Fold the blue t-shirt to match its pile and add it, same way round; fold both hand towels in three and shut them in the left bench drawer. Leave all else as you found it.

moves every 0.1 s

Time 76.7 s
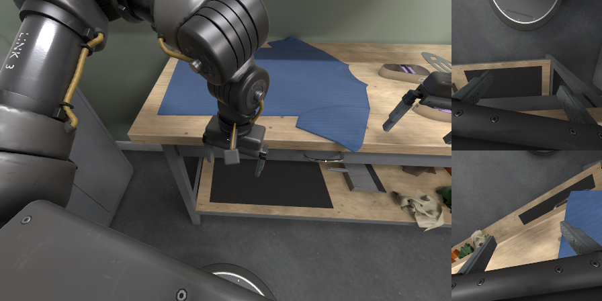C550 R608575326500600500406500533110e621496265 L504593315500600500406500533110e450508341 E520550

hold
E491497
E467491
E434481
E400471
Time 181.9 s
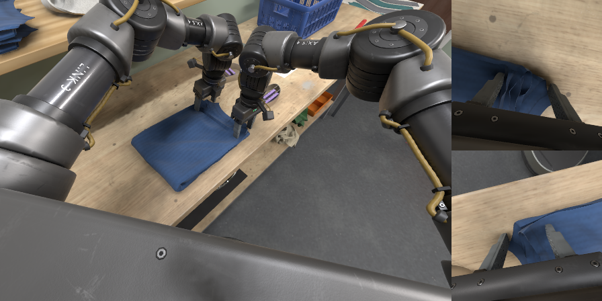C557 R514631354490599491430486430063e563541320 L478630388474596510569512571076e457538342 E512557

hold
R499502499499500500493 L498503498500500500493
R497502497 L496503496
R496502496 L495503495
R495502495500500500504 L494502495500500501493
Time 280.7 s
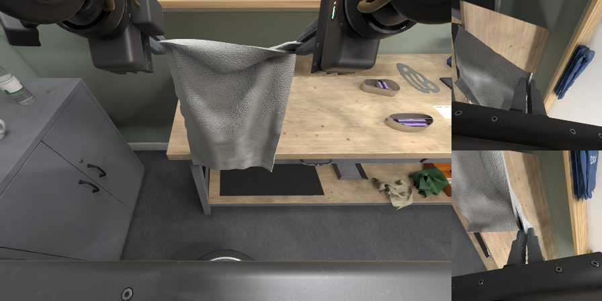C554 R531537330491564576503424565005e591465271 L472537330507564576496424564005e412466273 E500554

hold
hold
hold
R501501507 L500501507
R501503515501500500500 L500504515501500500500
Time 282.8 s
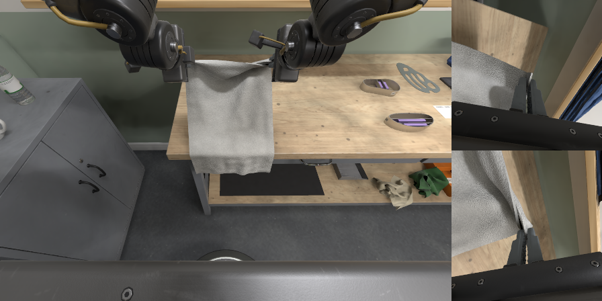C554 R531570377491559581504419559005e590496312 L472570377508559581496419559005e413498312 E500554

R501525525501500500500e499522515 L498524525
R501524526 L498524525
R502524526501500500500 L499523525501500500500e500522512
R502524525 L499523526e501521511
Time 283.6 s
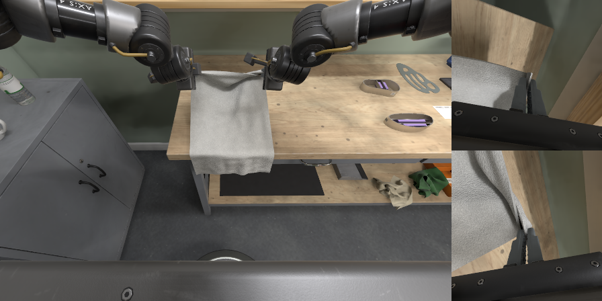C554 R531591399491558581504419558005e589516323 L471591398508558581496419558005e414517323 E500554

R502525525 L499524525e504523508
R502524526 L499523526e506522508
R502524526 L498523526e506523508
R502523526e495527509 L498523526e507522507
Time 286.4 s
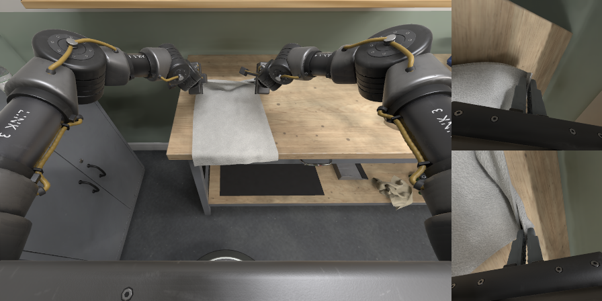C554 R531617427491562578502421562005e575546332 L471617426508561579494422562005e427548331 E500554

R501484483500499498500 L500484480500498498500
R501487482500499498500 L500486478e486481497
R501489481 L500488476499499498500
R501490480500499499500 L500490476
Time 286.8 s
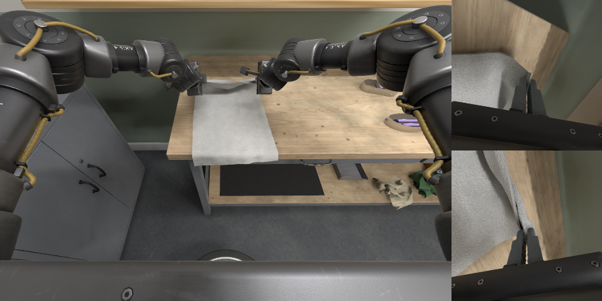C554 R531612420491562578499421562005e580539331 L472612417508562578492422562005e421541329 E500554

R502492479500499498500 L500492474499499498500
R502493479 L501492474500498498500
R502496478 L500495474
R502498478499499499500 L500499474499499499500
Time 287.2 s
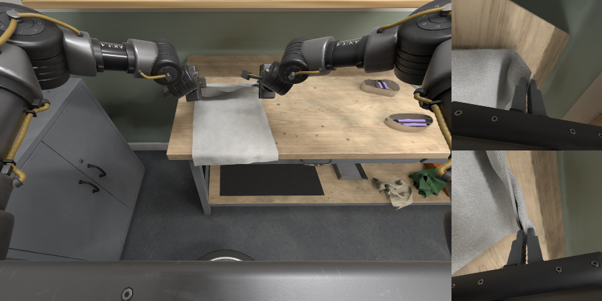C554 R532610411491562578498421562005e585534329 L472610407508561579489422562005e416538328 E500554

R501501478 L500501474498499499500e494494498
R501504477498500498500 L500504474e496494498
R502507477498500498500 L500506474498499500500
R501508478 L500508474
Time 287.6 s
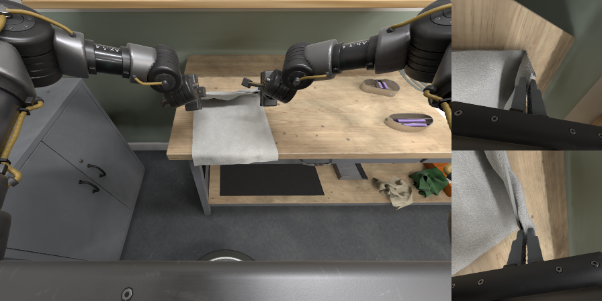C554 R532612402491563577495423563005e588533328 L473612396508563577488424564005e414536328 E500554

R501510480498500499500 L500510475497499500500
R502512481497500499500 L500512476497499500500
R502514483496500499500 L500514478496500500500
R502516484496500499500 L500515480497500500500
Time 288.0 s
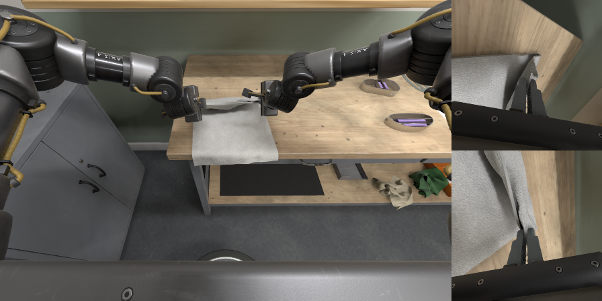C554 R532618394491566574494425566005e589534328 L473618387508566574488426567005e414538328 E500554

R502515487 L499514483497499500500
R502512492498500500500 L499511488e503503501
R502506496 L499506493498500500500
hold
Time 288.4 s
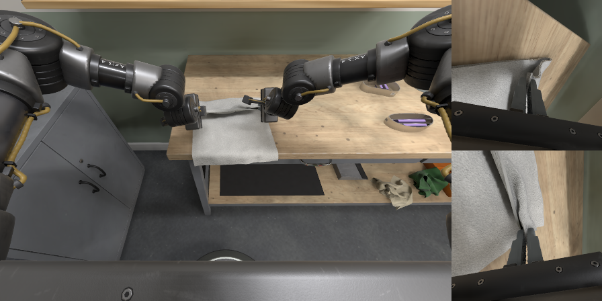C554 R533622391491568573494427568005e589536328 L473622382507568573488428569005e414540328 E500554

hold
R501500500500501499500
hold
hold
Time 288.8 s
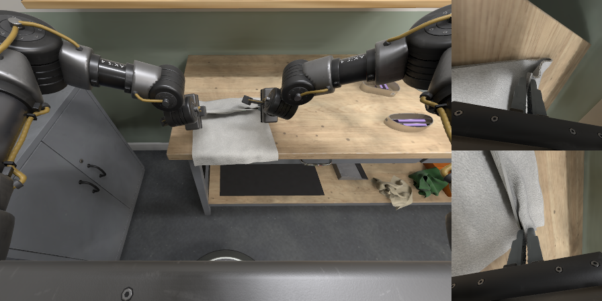C554 R533622391492568573495427568005e589536328 L473622382508568573488428569005e414540328 E500554

hold
L499499500
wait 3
R501501498499500499500 L499500499499500500500
R501502496497500499500 L499502497498500500500
R501504493495500499500 L499504495496499500500
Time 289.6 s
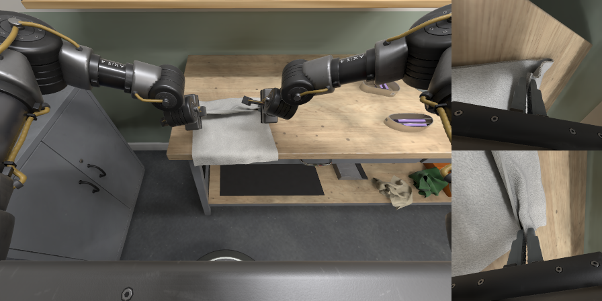C554 R533623390492570571494429570005e589536328 L473623381508570571488429570005e414540328 E500554

R502505491495501499500 L499505494494499501500
R502505492495501499500 L499504495495500501500
R501504494496500500500 L499503496496500501500
R500501497498500500500
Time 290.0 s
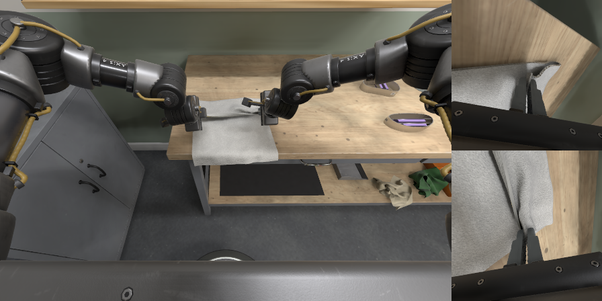C554 R533625387492574567494433574005e589536328 L473625380506574567489434574005e415540328 E500554

L499500499
hold
R501500500
R501500500499500499517 L499499499499500500517
R501500497497500499500 L499499497497500500500
R501499494493501499500 L499499494493500500500
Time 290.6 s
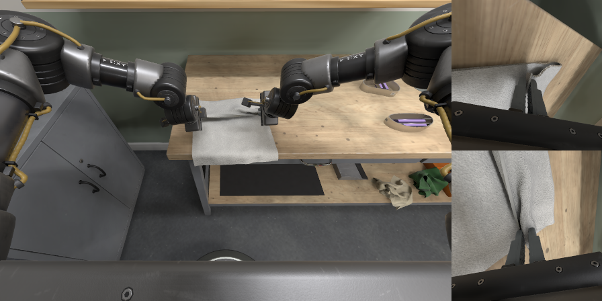C554 R533625386493575565493434575015e588536328 L473625379506575566489435575012e415540328 E500554

R500499490489501499500e495489499 L500500491489500501500
R500500488486500499500e492488500 L501500489486500502500
R501502486484500499500e494492500 L501501488484500502500
R502502485484500498500 L501501488484500501500
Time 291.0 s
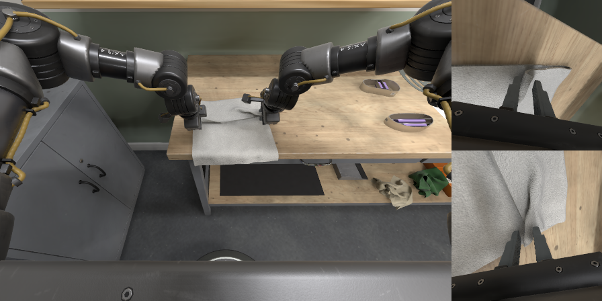C554 R534625382494586550493449586022e586532328 L473625375505586550490450586022e417537328 E500554

R501501483484500498500 L501502486484500501500
R501500482485500499500 L501501484485500502500
R502500480485500499500 L501500480485500502500
R503500478486500498500 L502499478486500502500e507493500
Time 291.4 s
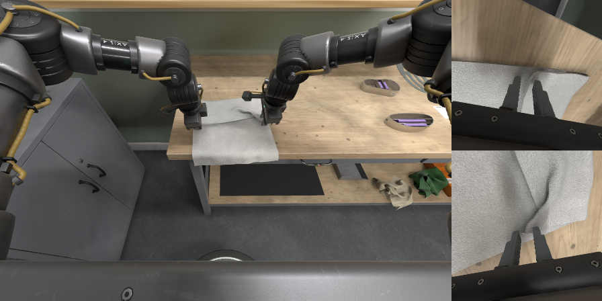C554 R534625374496595530492469595022e585530328 L474625368503595530491470595022e419535328 E500554

R503498481490500499500 L502498481491500501500
R502495485 L501496486496500501500
R501491488500500500500 L500491489499500500500
R500486490502500500500 L501487490501500500500
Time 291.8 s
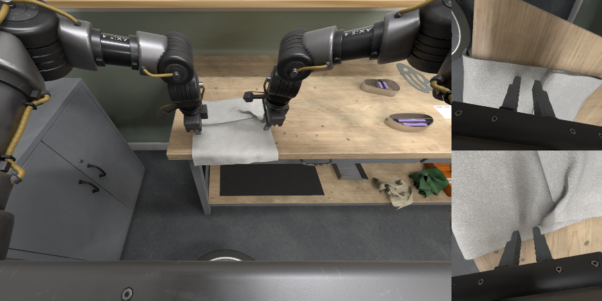C554 R535623367497597522491477597022e586527327 L474623362502597522491478597022e420533328 E500554

R501482491502500500500 L500482492502500500500
R501480492502500500500 L501481494502500500500
R501482495 L500482496502500500500
R500487498501500500500 L500486498
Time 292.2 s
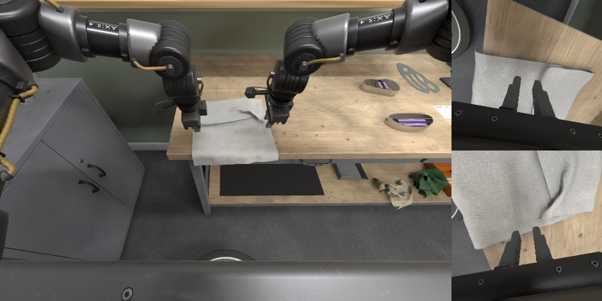C554 R536616365497597525491474596022e588522325 L474616359502597525491475596022e418528327 E500554

R500493499 L500492500
hold
hold
hold
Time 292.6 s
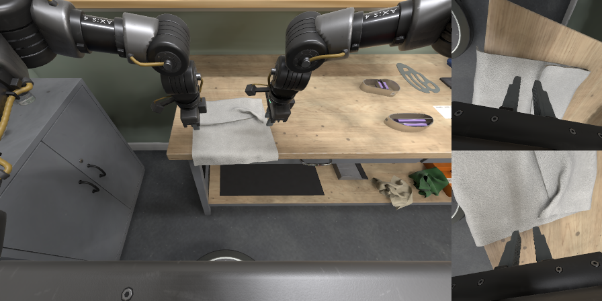C554 R536614364497597526491474596022e589521325 L474614359502597526491475596022e418526326 E500554

hold
hold
hold
R499500499
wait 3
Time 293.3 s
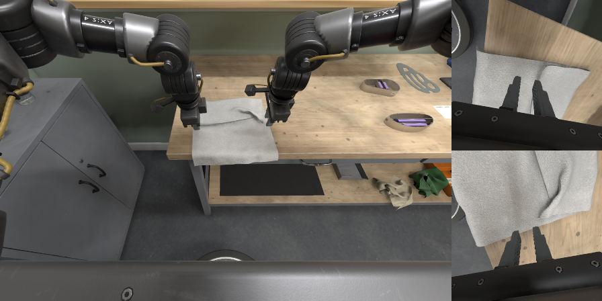C554 R535614364497597526491474596022e588521325 L474614359502597526491475596022e418526326 E500554

R500500502499503501514
R500501503499507501500
R499503505498512502500
R499504507498516502500
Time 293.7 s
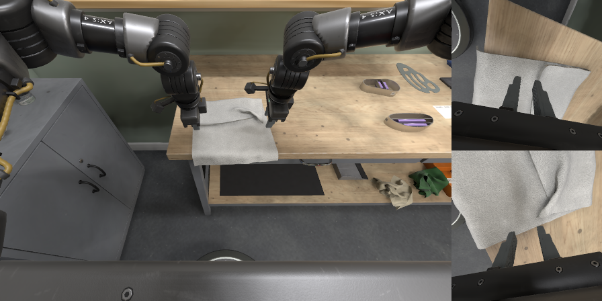C554 R535615365498597524501476597036e587522325 L474614359502597526491475596022e418526326 E500554

R498504507497517502500
R498504507497517502500
R499504507497517503500
R499504507497517503500
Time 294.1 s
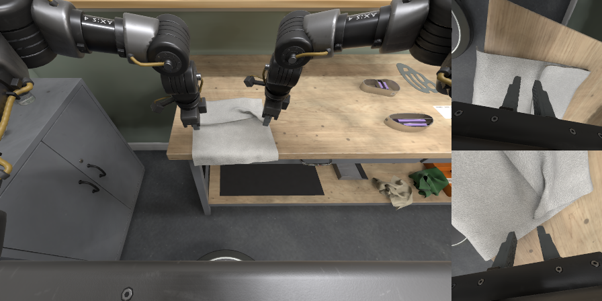C554 R535616368500598520526481595036e584525327 L474614359502597526491475596022e418526326 E500554

R499504507498517502500
R499503507498517502500
R498504507497517502500
R498504507497517503500
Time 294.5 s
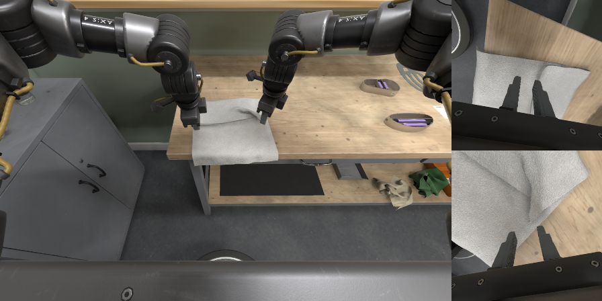C554 R534618371502599516549485586036e581528329 L474614359502597526491475596022e418526326 E500554

R498504507498517503500e493504502
R499503507498517502500
R499503507497517502500
R498504507497517503500
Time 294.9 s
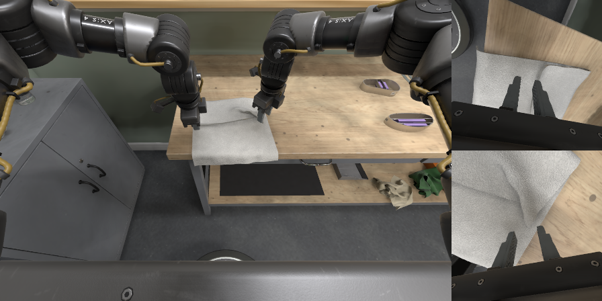C554 R533620374501599512569491572036e577530330 L474614359502597526491475596022e418526326 E500554

R498504507497517503500
R499504507498516502500
R499503505498514502500
R499502504499510501500
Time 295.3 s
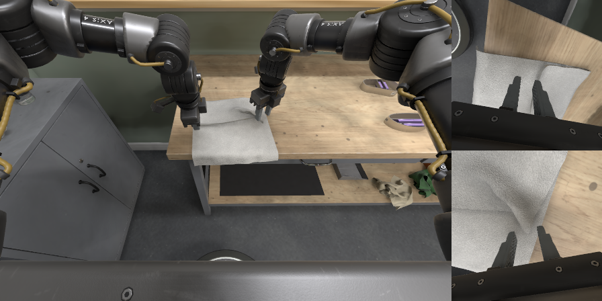C554 R533621377500600508584496554036e574534331 L474614359502597526491475596022e418526326 E500554

R499501502499505500500
hold
R500500499500500500500
hold
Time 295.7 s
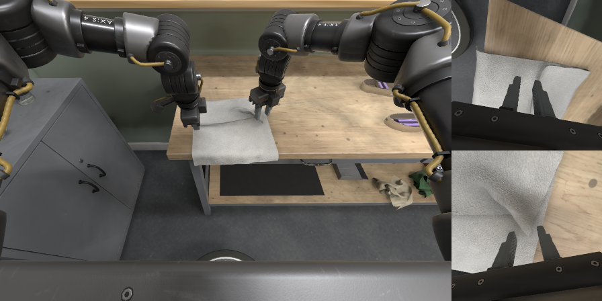C554 R533622377500600507586496550036e573534331 L474614359502597526491475596022e418526326 E500554

hold
R501503500
R501507500
R501511499
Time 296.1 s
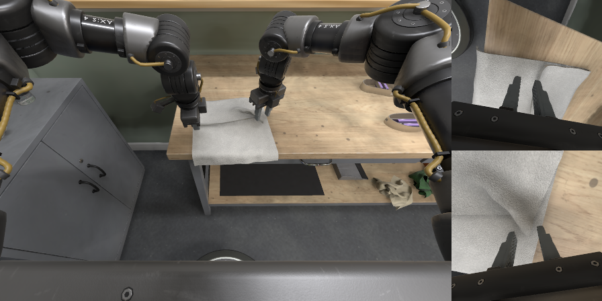C554 R533623377500600507586496550036e574535331 L474614359502597526491475596022e418526326 E500554

R501513499
R501512499
R501509499
R500505499
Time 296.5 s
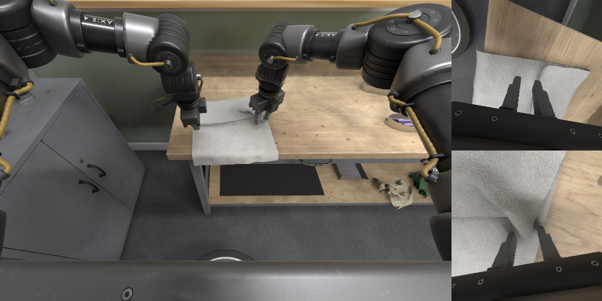C554 R533628377500600507586496550036e574538331 L474614359502597526491475596022e418526326 E500554

hold
hold
hold
R500500500500500500493
hold
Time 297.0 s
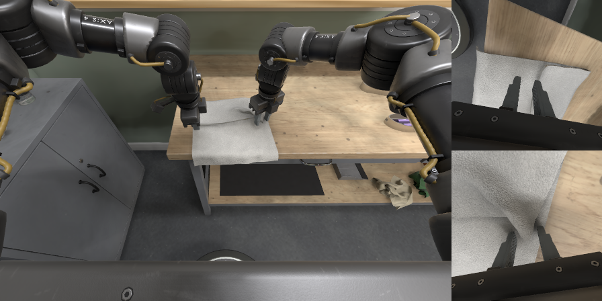C554 R533628377500600507586496550033e574539331 L474614359502597526491475596022e418526326 E500554

R500500500500500500493
R500500500500500500493
R500500500500500500493
R500500499500500500493
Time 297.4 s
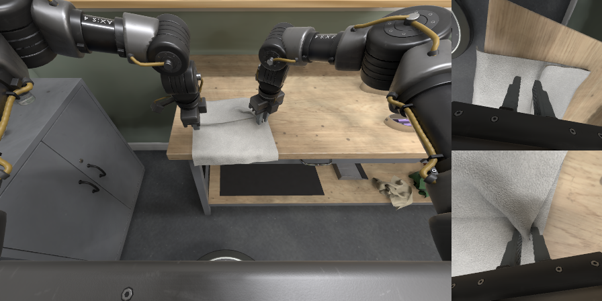C554 R533628377500600507586496550019e574539331 L474614359502597526491475596022e418526326 E500554

R500499499500500500493
R500499500500500500494
R500500500500500500496
R500500500500500500497
